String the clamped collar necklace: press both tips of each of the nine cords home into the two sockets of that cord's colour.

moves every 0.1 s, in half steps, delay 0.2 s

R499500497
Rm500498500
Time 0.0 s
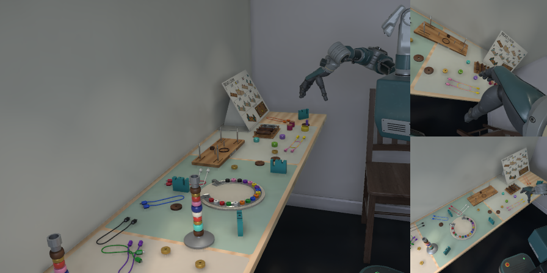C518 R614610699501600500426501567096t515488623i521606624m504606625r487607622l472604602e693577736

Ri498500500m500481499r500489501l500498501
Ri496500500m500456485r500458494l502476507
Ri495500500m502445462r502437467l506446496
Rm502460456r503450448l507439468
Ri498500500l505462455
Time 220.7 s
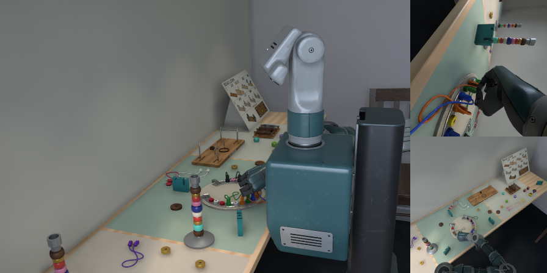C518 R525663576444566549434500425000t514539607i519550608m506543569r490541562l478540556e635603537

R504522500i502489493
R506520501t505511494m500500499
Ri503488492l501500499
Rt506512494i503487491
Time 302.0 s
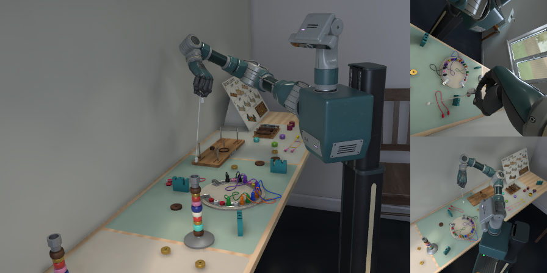C518 R491590643476595480565500424000t518539607i519551609m506545562r490543555l478542550e548580695

hold
hold
hold
hold
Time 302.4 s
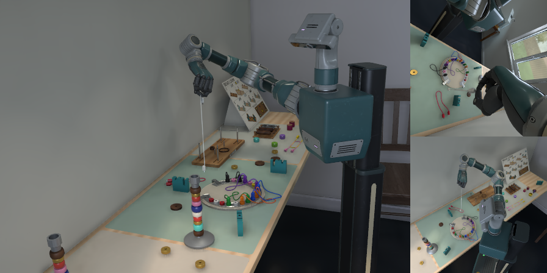C518 R491590643476595480565500424000t518539607i519551609m506545562r490543555l478542550e549580695

hold
hold
hold
hold
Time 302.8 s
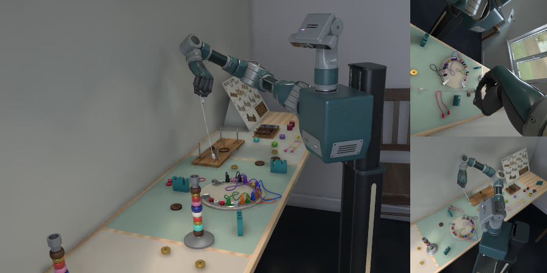C518 R491590643476595480565500424000t518539607i519551609m506545562r490543555l478542550e549580695

hold
hold
hold
hold
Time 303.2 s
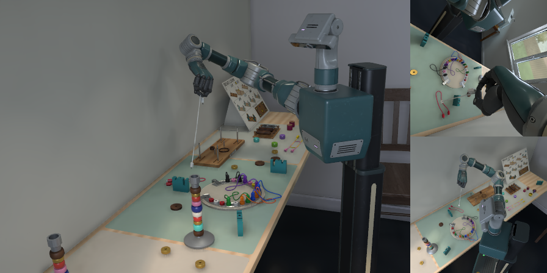C518 R491590643476595480565500424000t518539607i519551609m506545562r490543555l478542550e549580695

hold
hold
hold
hold
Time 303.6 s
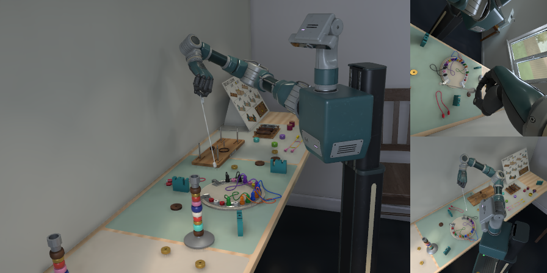C518 R491590643476595480565500424000t518539607i519551609m506545562r490543555l478542550e549580695

hold
hold
hold
hold
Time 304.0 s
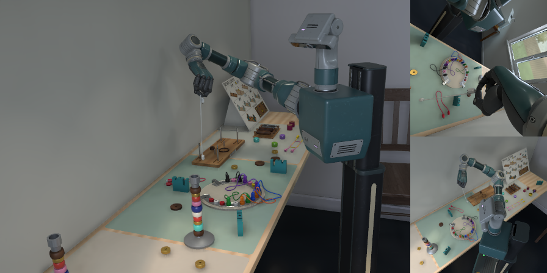C518 R491590643476595480565500424000t518539607i519551609m506545562r490543555l478542550e549580695

hold
hold
hold
hold
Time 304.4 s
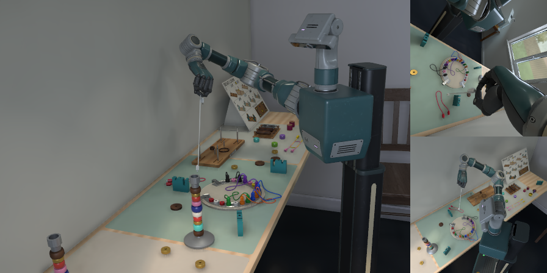C518 R491590643476595480565500424000t518539607i519551609m506545562r490543555l478542550e549580695

hold
hold
hold
hold
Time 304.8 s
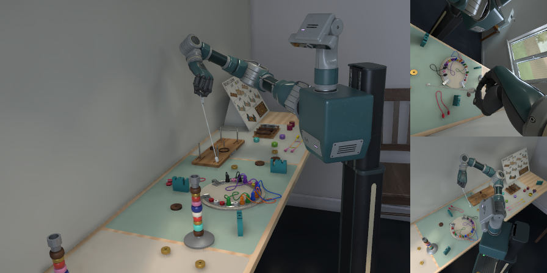C518 R491590643476595480565500424000t518539607i519551609m506545562r490543555l478542550e549580695

hold
hold
hold
hold
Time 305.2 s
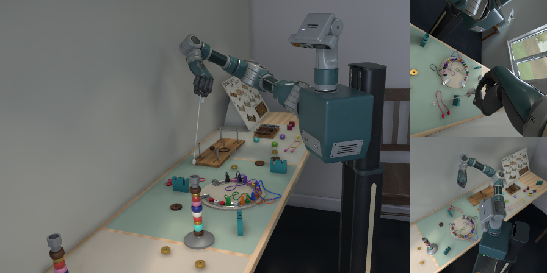C518 R491590643476595480565500424000t518539607i519551609m506545562r490543555l478542550e549580695

hold
hold
hold
hold
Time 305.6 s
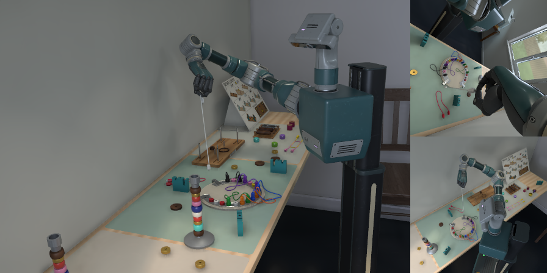C518 R491590643476595480565500424000t518539607i519551609m506545562r490543555l478542550e549580695

hold
hold
hold
hold
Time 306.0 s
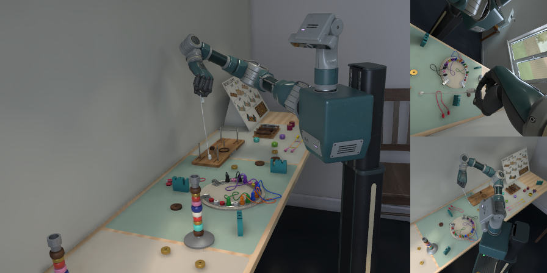C518 R491590643476595480565500424000t518539607i519551609m506545562r490543555l478542550e549580695

hold
hold
hold
hold
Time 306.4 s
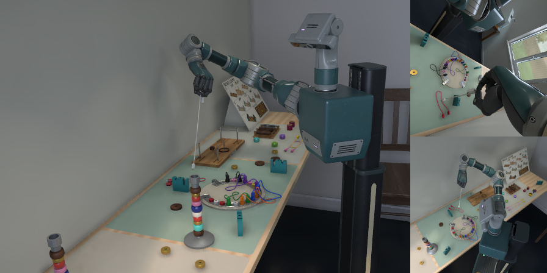C518 R491590643476595480565500424000t518539607i519551609m506545562r490543555l478542550e549580695

hold
hold
hold
hold
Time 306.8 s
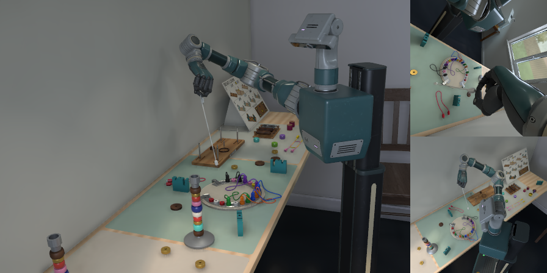C518 R491590643476595480565500424000t518539607i519551609m506545562r490543555l478542550e549580695

hold
hold
hold
hold
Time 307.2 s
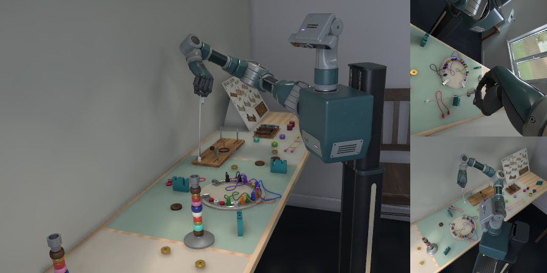C518 R491590643476595480565500424000t518539607i519551609m506545562r490543555l478542550e549580695

hold
hold
hold
hold
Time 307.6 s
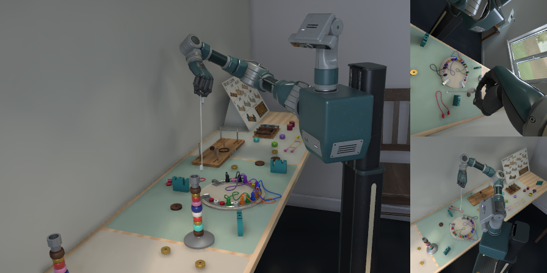C518 R491590643476595480565500424000t518539607i519551609m506545562r490543555l478542550e549580695

hold
hold
hold
hold
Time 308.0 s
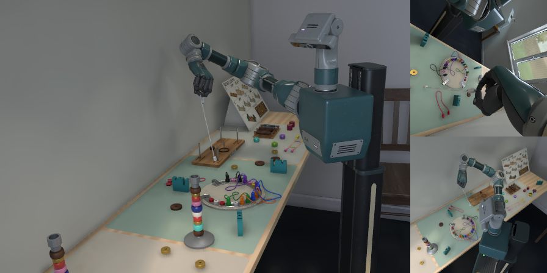C518 R491590643476595480565500424000t518539607i519551609m506545562r490543555l478542550e549580695

hold
hold
R502498492
R502496485499498502500
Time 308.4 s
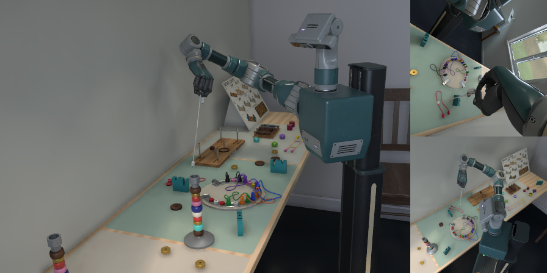C518 R491590643476595480565500424000t518539607i519551609m506545562r490543555l478542550e549580695

R498492476498496503500
R495490468494496506500
R494486458493494508500
R493484448492492509500
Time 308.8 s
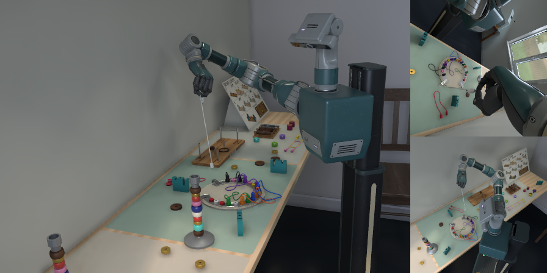C518 R490590641476595479566500425000t518539607i519551609m506545562r490543555l478542550e548580695

R491482435491490511500
R487482426489488512500
R484484415486486513500
R481486407485484514500e465480476
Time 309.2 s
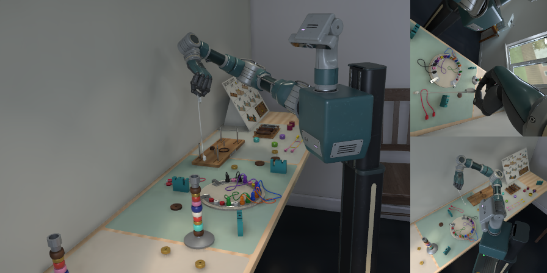C518 R488587630471592472570500429000t518539607i519551609m506545562r490543555l478542550e544578693

R482490398483482513500
R482490393482482515500t502516490i503485488
R481496395480482514500t502518488i504483486
R482498402480484514500t503520486i505481484e458494465
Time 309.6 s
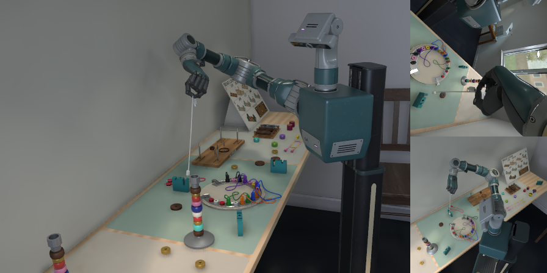C518 R484584611467585459578500437000t518539607i519551609m506545562r490543555l478542550e536574687

R483502412482486511500t503522484i505479482e463496468
R485504420485488510500t504524481i506478479
R488508431486488508500t504524482i506478480
R490508441488490509500t503520486i505481484m500500499
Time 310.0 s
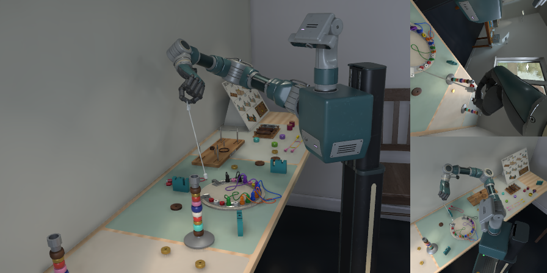C518 R480583590465576445585500447000t518540607i519551608m506545562r490543555l478542550e527573680

R493508452490492506500t502516490i504484488m500501498r500501499l500501499
R497506461493494505500t502513492i503487491m500500499
R497504473495496504500r500501500
R499502481496498502500m500499501l500499501e493498492
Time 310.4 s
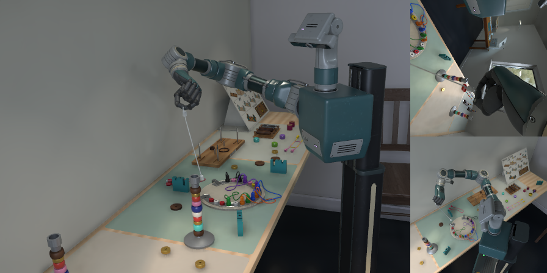C518 R477585577466569436588500453000t518540607i519551608m506546562r490543555l478542550e521574674

Rr500500501
hold
hold
Rl501500500
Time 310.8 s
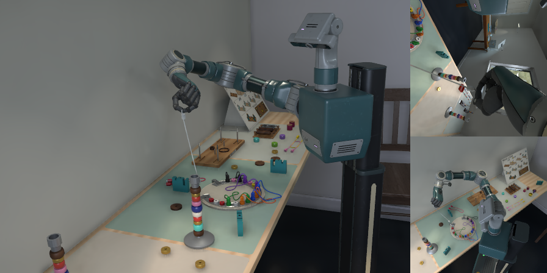C518 R476586573467567434589500455000t518539607i519551609m507545562r490544555l477542550e519574672

Rm500500501
hold
hold
hold
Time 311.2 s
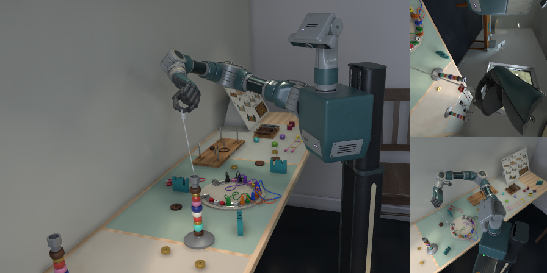C518 R476586573466567434589500455000t518539607i519551609m507545562r490544556l478542551e520574672

hold
hold
hold
hold
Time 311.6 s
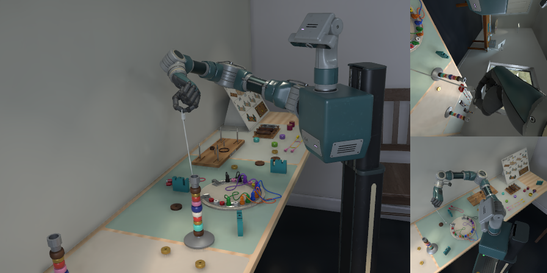C518 R476586573466567434589500455000t518539607i519551609m507545563r490544556l478542550e520574672

hold
hold
hold
hold
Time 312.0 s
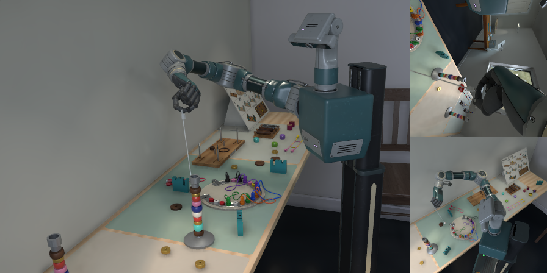C518 R476586573466567434589500455000t518539607i519551609m507545563r490544556l478542550e520574672

hold
hold
hold
hold
